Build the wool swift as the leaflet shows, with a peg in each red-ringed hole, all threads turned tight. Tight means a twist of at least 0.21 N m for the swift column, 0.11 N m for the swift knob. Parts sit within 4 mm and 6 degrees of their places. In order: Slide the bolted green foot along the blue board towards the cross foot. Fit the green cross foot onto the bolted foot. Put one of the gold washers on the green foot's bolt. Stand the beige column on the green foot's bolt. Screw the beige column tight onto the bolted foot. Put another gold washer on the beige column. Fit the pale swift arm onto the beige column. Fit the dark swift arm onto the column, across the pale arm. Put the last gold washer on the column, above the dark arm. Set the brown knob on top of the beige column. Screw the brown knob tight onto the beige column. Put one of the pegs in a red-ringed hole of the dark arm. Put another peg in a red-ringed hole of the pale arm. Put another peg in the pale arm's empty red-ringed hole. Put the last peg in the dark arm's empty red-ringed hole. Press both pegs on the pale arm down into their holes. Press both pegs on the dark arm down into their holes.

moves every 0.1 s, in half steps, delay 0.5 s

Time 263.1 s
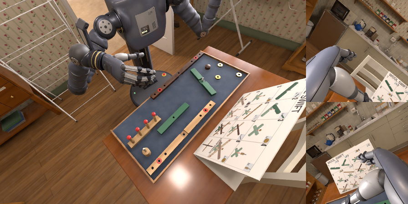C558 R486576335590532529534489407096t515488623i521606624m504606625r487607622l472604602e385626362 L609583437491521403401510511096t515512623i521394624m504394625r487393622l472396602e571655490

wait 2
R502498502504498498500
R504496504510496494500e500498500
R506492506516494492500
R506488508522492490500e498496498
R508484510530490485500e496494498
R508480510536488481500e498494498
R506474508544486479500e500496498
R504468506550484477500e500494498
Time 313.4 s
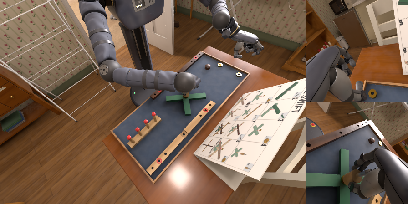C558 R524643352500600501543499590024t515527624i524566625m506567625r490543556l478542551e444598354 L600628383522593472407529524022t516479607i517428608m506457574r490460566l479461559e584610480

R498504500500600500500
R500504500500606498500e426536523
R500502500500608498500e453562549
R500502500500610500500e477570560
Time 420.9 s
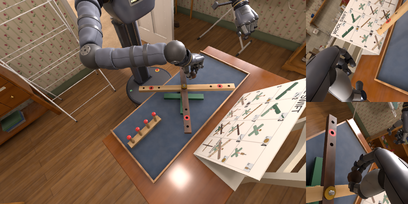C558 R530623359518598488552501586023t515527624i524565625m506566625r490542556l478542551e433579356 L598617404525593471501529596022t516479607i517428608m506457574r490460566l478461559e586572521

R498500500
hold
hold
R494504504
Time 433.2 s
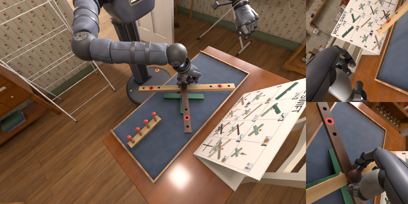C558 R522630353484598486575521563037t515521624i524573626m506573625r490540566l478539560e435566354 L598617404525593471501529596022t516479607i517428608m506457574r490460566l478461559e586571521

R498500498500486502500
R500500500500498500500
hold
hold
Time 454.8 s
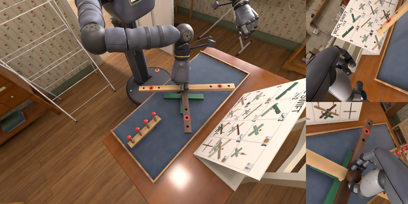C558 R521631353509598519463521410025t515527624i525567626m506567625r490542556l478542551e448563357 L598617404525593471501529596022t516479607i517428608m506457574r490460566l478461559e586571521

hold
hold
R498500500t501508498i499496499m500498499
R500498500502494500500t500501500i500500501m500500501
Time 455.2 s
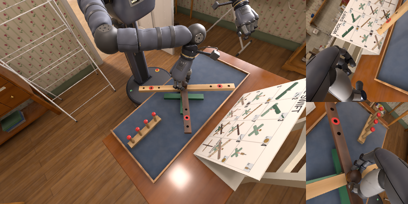C558 R521631353517598512423521439025t515527624i525567626m506566625r490542556l478542551e454566359 L598617404525593471501529596022t516479607i517428608m506457574r490460566l478461559e586572521

R500498500500472502500t500499500i500502500m500502500
R502498500498444502500t500498500i500503500m500503500e486480492
R502500500496416502500t500497499i500504499m500504499
R502500500496396502500t500496500i500505500m500504500r500499502l500499501
R502500500496388502500t500497500i499503500r500498506l501497503e448476481
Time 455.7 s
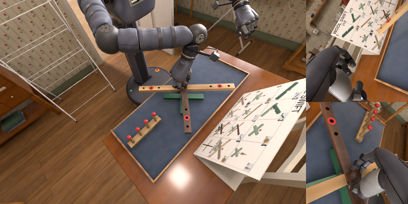C558 R521631353517598512422520441026t515526624i525567626m506566625r490542556l478542551e455566360 L598617404525593471501529596022t516479607i517428608m506457574r490460566l478461559e586572521

R502498500494388500500r500499505l501498505
R502498502494388500500
R502500502494388498500m500501500r500500502l500500502e436490487
R500500502496390496500r500500502l500500502
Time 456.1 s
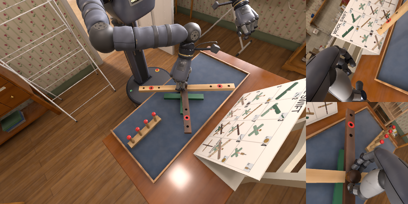C558 R521631354507598516458518411033t515523624i525571626m506570625r490542556l478542551e451563358 L598617404525593471501529596022t516479607i517428608m506457574r490460566l478461559e586571521

R498500502498394496500r500500502e444486491
R498502502498404496500r500500502l501500502e458484495
R502496498500418494500r500500502
R502496498500424494500r500500502l500500502
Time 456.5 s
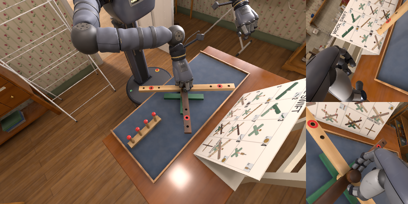C558 R521631353493599512539514409037t515521624i524573626m506572625r490541561l479539556e439560354 L598617404525593471501529596022t516479607i517428608m506457574r490460566l478461559e586571521

R498502500500428496500
R498500500500430496500r500499501l500500501
R500500500500428496500e500540502
R502500500502424496500e508568506
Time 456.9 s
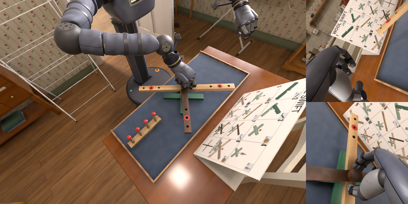C558 R521631354490599503592510461038t515520624i524573626m506573625r490541564l479539558e428557352 L598617404525593471501529596022t516479607i517428608m506457574r490460566l478461559e586571521

R500500500502418496500e526580510
R498502498502410496500
R498500498504400496500
R500498500506396498500
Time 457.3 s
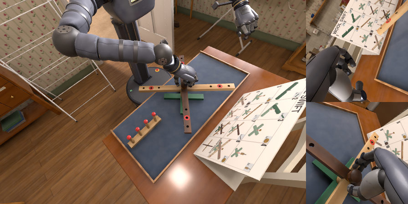C558 R521631353492600498599508514038t515520624i524573626m506573625r490540566l478539559e425559352 L598617404525593471501529596022t516479607i517428608m506457574r490460566l478461559e586571521

R502500502504408498500
R502500500502430498500
R500500498500462500500
R498498498500486502500
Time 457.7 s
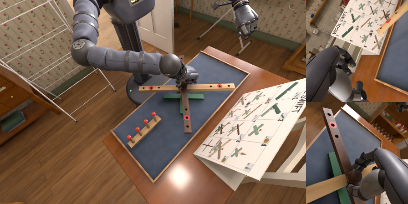C558 R521631353498600497564504577038t515520624i524573626m506573625r490540566l478539559e435573355 L598617404525593472501529596022t516479607i517428608m506457574r490460566l478461559e586571521

hold
R500500500
Rt500505500i500494499m500496500
Rt500512500i500487499m500489500
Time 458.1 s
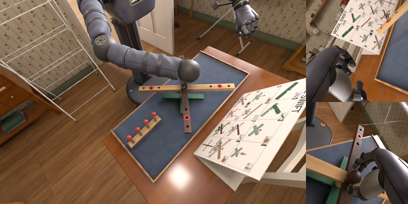C558 R522631353500600500519500598038t515520624i524573626m506573625r490540566l478539559e448574358 L598617404525593472501529596022t516479607i517428608m506457574r490460566l478461559e586571521

R500500500498502498500m500489500
Rt500504499i500499500m500499500
R498502498500500500500t501517495i498494498m500496497r500501498l501501498
Rt503529489i498488495m499490494r500500497
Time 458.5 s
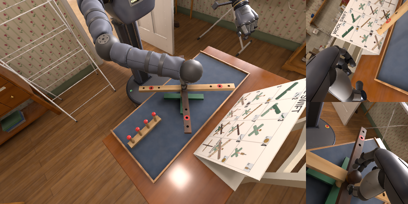C558 R521631353499600500516500599037t515521624i524573626m506573625r490540566l478539559e451574359 L598617404525593472501529596022t516479607i517428608m506457574r490460566l478461559e586571521

Rt502522492i498489496m500491495r500500497l501500497
Rt503523492i498486496m500488496r500500497l500500498
Rr500500497l500500498
R500502500r500500497l500500498
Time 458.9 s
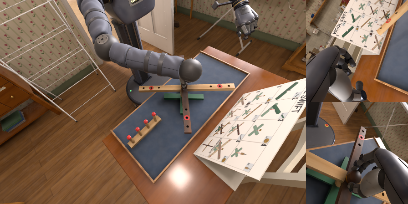C558 R521630353500600499517501599026t515526625i524566626m506567626r490540566l478539559e450574359 L598617404525593471501529596022t516479607i517428608m506457574r490460566l478461559e586571521

R500504500500506500500t503524492i498487496r500500497l501501498
R500504500500530500500
R500506500500558500500t503527490i498485495m499488495r500501497l500501498e436502481
R498506500500586500500t504531489i498484495m499486495l500500498
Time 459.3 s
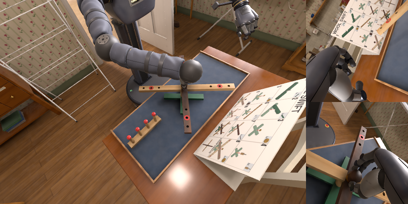C558 R521631353500600499517501599023t515528624i524566625m506566624r490540562l479540556e451574359 L598617404525593472501529596022t516479607i517428608m506457574r490460566l478461559e586571521

R498506500500602500500t504534486i497482494m499485494l500500498
R498506500500602500500r500501499l500501499
R498506500500596500500e422484491
R498506500500588500500r500501499
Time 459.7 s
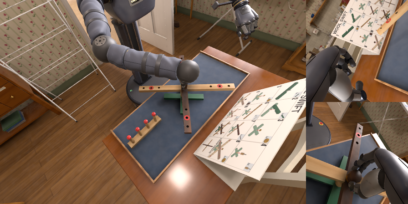C558 R521631353499600499531501595023t515528624i524566625m506566625r490540559l479541554e448575358 L598617404525593471501529596022t516479607i517428608m506457574r490460566l478461559e586571521

R498506500500580498500
R498506500500576498500e470510503
R500506500500574500500e482532506
R500506500500568500500
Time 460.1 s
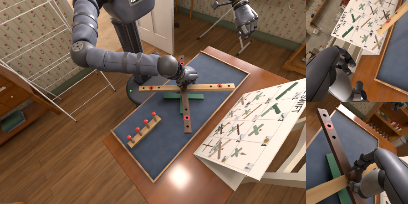C558 R521631353499600499586501551022t515528624i524566625m505565625r490541557l478541551e428574354 L598617404525593471501529596022t516479607i517428608m506457574r490460566l478461559e586571521

R500506498500546500500
hold
hold
hold
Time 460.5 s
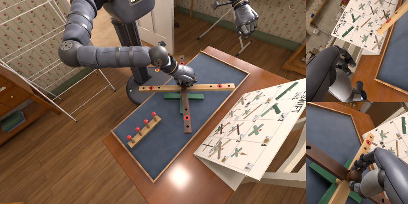C558 R521631353499600500600501495022t515529624i524566625m505566625r490542556l478542551e419572354 L598617404525593471501529596022t516479607i517428608m506457574r490460566l478461559e586571521

R498506500500526500500
R498506500500552500500
R500506500500560502500
R500506500500558502500
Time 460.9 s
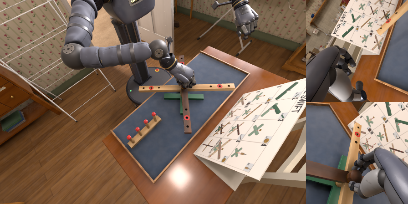C558 R521631354500600500595500468022t515528624i524566625m505565625r490542556l478542551e418575354 L598617405525593471501529596022t516479607i517428608m506457574r490460566l478461559e586571521

R498506498500538500500
R498506498
hold
hold
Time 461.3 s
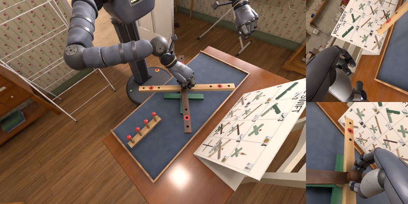C558 R521631354500600500585500447022t515529624i524566625m505566625r490542556l478542551e420577355 L598617404525593471501529596022t516479607i517428608m506457574r490460566l478461559e586571521

R498506498500526502500
R498506498500552502500t507533486r499501500
R498506498502562502500e546512507
R498506498500558500500
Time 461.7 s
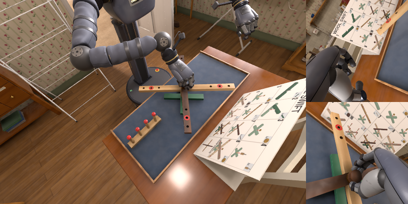C558 R522631354500600500571500430022t513529624i524565625m505566625r490542556l478542551e424579355 L598617405525593471501529596022t516479607i517428608m506457574r490460566l478461559e586571521

R498506498500538500500
Rt510533486m500484493
R496506498500504502500
Rt512533486
